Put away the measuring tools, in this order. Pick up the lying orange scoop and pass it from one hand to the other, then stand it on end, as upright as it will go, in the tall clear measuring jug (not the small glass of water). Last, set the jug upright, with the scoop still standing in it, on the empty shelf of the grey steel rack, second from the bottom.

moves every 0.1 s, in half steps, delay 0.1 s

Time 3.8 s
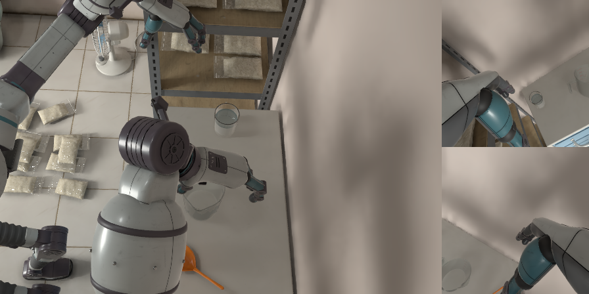C562 R517707334500600499600500502119t521487652i530630654m506630655e469714239 L487730445500600500400500498119t521514652i530370654m506370654e415764499

hold
R506504498502500498500t500503501i500497501m500496500e494496492 L498496498498500498500t500497501i500503501m500504500
R516512497504502496500t500507501i500493501m500493500e487492479 L496492494494498496500t500493501i500507501m500507500e486492505
R535526492510506493500t500510501i500490501m500490500e488506467 L491480485488496491500t500490501i500510501m500510500e479490509
R555542487517510489500t500510500i500490500m500490500e496532462 L483468477481496487500t500490500i500510500m500510500
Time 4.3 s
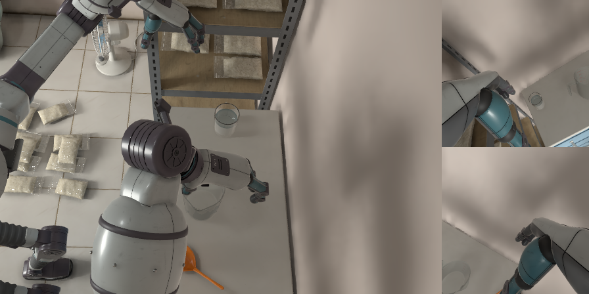C562 R519708334502600501600498501112t521492653i530623655m506625654e468714237 L487729445502600497400502497112t522508653i530377655m506375654e414763499

R565556478521518487500t500505500i500497500m500495500 L480462467475496483500t500490500i500509500m500511500
R566562472523526487500t500505500i500496500m500495500 L482460463469494482500t500490500i500510500m500511500
R552562467521532489500t500504501i500498500m500498500 L484464463467492480500t500489500i500510500m500511500
R534558468516536493500t500513501i500492501m500496500 L484466465465492480500t500489500i500510500m500510500
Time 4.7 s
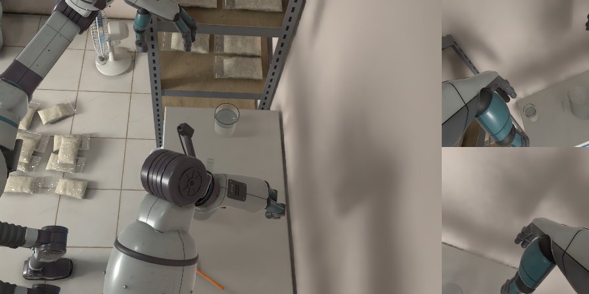C562 R532719330511598514599491486095t522501653i530616655m506616654e468722229 L484721437514597480401512492085t522495653i530390655m506390654e410763501

R516552471512538497500t500501500i500500499m500498500 L488472467465492480500t500489500i500510500m500510500
R508548472508540498500t500502500i500499500m500498500e489496483 L492478467465494482500t500490500i500511500m500511500
R503548474506540502500t500494499i500502499m500501500e485476489 L500488466465494482500t500490500i500511500m500511500
R495544478504540504500i500501500m500501500e482460495 L504494464465496482500t500491500i500511500m500511500e451528513
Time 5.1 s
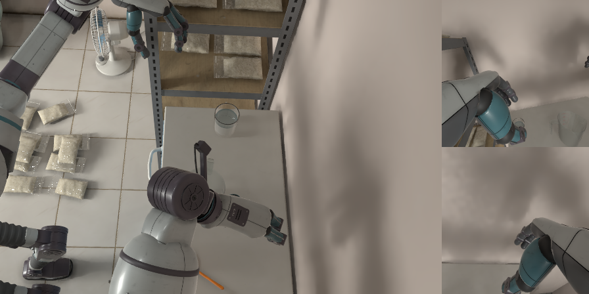C562 R536730324518597518591491460088t521506654i530613655m506614654e467727224 L482715429528587460404523483058t522482653i530403655m506403655e404766503

R489544481502540506500e488466503 L506500466463496482500t500491500i500506500m500505500e470546502
R485542483502540506500e488460507 L510504468463496484500t500497500i500505500m500505500e500568492
R485544485502540508500e491464514 L518514467463498486500t500497500e525590479
R485546487501540510500e493458520 L526520465463498488500t500501500m500501500
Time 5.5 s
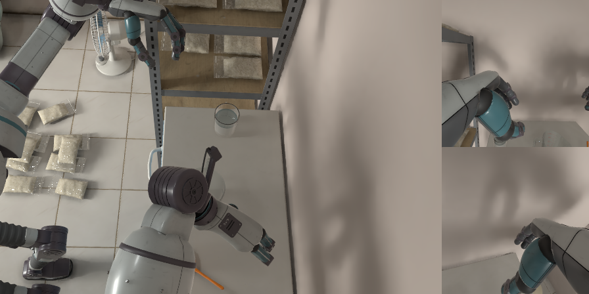C562 R534738320519597516577495436092t521502653i530614655m506615654e464720224 L484714422539571441408529474041t522473653i530412655m506412655e399775504

R480546491499538510500e497464522 L530528466461500488500t500493499i500506499m500502500
R476544493499538510500e495460526 L532532464461502490500t500499500i500501500m500501500
R474544495499538510500e498466528 L536538460462504492500t500498500i500501500
R474546497499540512500e498462532 L542542458462506494500i500497500
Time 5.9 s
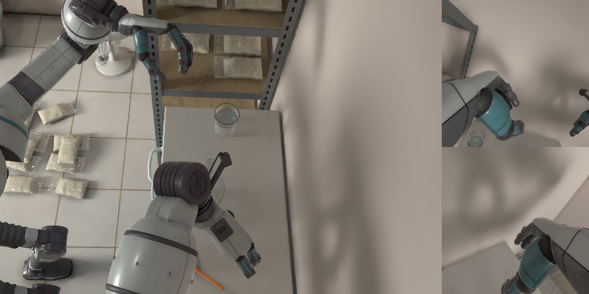C562 R529748318517598512557500418092t521502653i530614655m506615654e463713227 L490719414543550425410528467035t522470653i530416655m506414654e406795497

R474546499499538512500e500466534 L547544455462508498500
R474548501499538512500e498464534 L549544451462512502500
R472548502499538512500e502474534 L545536444466516504500
R470548502499540512500e506482532 L543526440468520506500
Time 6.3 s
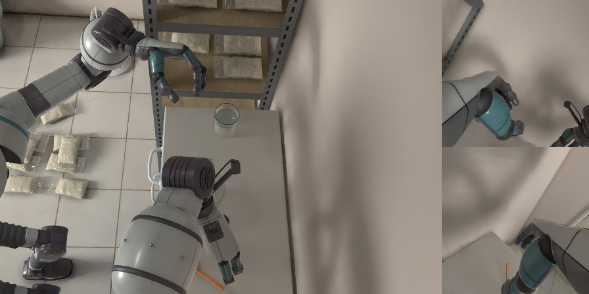C562 R524757317513599508533503405093t521502653i530614655m506615654e462706233 L499726404538528412408520467036t522470653i530414655m506414654e413816485

R470550504501538514500e506482534 L535514442471522508500
R472550504501538514500e508488533 L527502443475522511500
R470552506499538514500e515504527 L517496453483518509500
R467554508499538512500e519512527 L508492466490514505500
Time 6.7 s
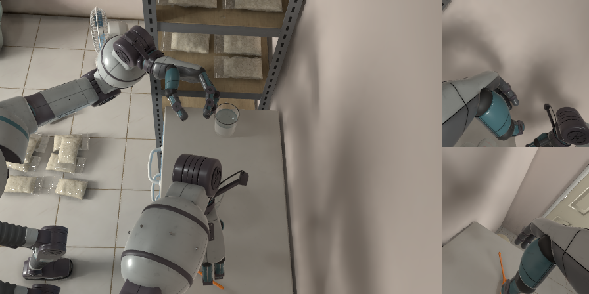C562 R518768318507600506505506400093t521502653i530614655m506615654e463702240 L505728392523513403403508478036t522470653i530414655m506414654e422825474

R467554510499538512500e508494531 L503494482494508504500
R467554512501538512500e508494531
R465554512501538514500e515510523
R467556514501538514500e521524517
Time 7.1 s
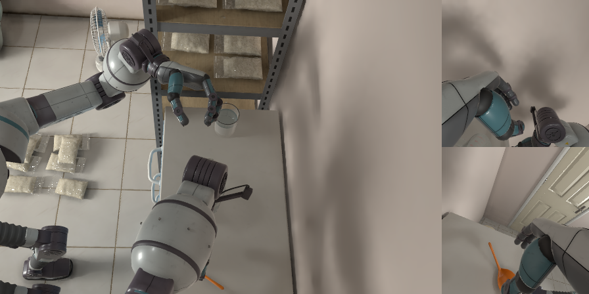C562 R511778319501600505478505403093t521502653i530614655m506615654e466702245 L506727389517510402402505483036t522470653i530414655m506414654e426826471

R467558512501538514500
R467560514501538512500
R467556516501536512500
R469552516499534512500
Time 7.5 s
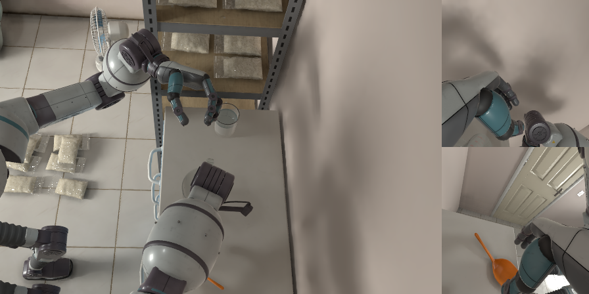C562 R504790322495600506452503412093t521502653i530614655m506615654e470707248 L506727389518510402402505483036t522470653i530414655m506414654e426826471

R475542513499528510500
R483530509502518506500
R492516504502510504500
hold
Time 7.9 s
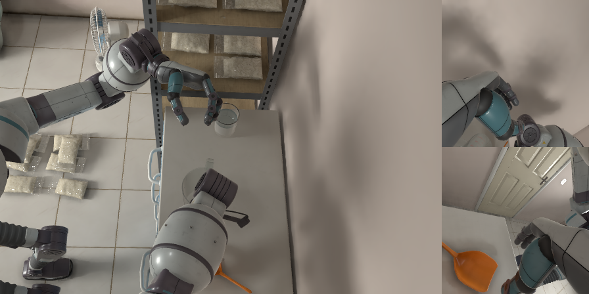C562 R499798325491599507438500421093t521502653i530614655m506615654e473713249 L506727389518510402402505483036t522470653i530414655m506414654e426826471

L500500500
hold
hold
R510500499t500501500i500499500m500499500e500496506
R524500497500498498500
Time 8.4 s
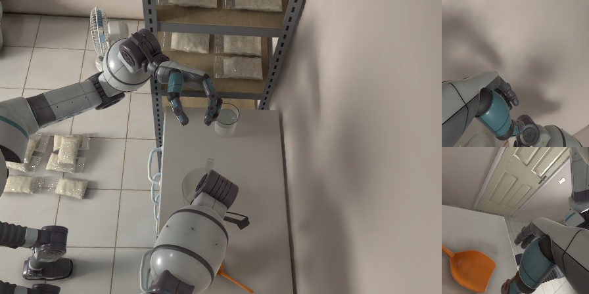C562 R499798325490599508437500422093t521502653i530614655m506615654e473714249 L506727389518510402402505483036t522470653i530414655m506414654e426826471

R546502497500496498500
R564506494500494500500t500502500i500499500m500498500
R581518490500494500500m500499500e517522525
R583530491t500506500i500497500m500498500e519526527
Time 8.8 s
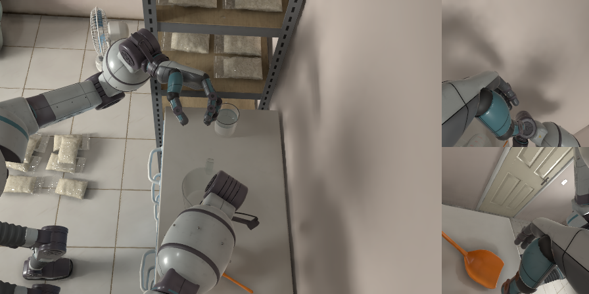C562 R507798324490599508439500421090t522503653i530613655m506614654e474715251 L506727389518510402402505483036t522470653i530414655m506414654e426826471

R556550495500496498500t500502500i500499500e517532519
R524560497t500503500i500499500e514532509
R502554500t500499500i500499500m500498500
R498532502
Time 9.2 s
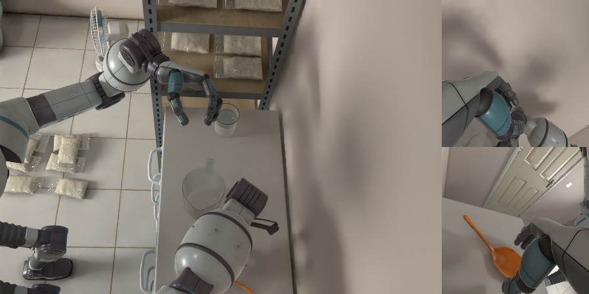C562 R518807323489599508441500419085t522506653i530612655m506612654e478722255 L506727389518510402402505483036t522470653i530414655m506414654e426826471

R496516502i500499500
hold
hold
Rt500502500i500498500m500498500
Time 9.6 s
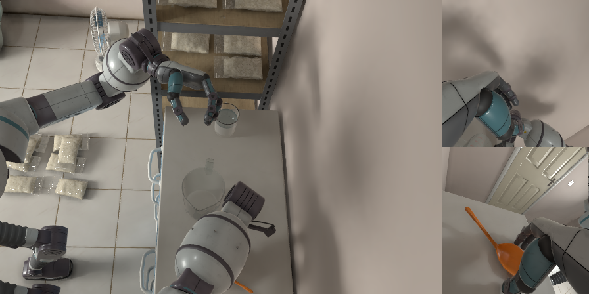C562 R518812323490599508441500419084t522506653i530611655m506610654e479724255 L506727389518510402402505483036t522470653i530414655m506414654e426826471

Rt500505500i500495500m500495500
Rt500505500i500495500m500495500
Rt500505500i500495500m500495500
Rt500505500i500495500m500495500
Rt500505500i500495500m500495500
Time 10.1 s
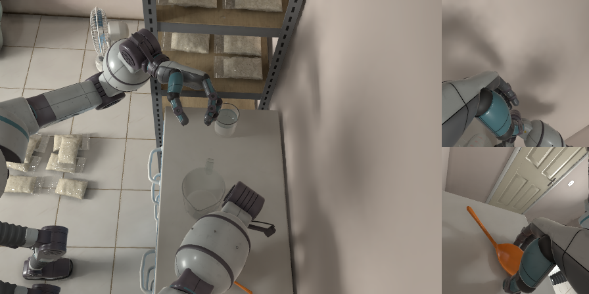C562 R518812323490599508441500419073t522511653i530604655m506604655e479724255 L506727389518510402402505483036t522470653i530414655m506414654e426826471

Rt500505500i500495500m500495500
Rt499499500i500495500m500501500
Rt500503500i500499500m500499500
Rt500510500i500496500m500497500
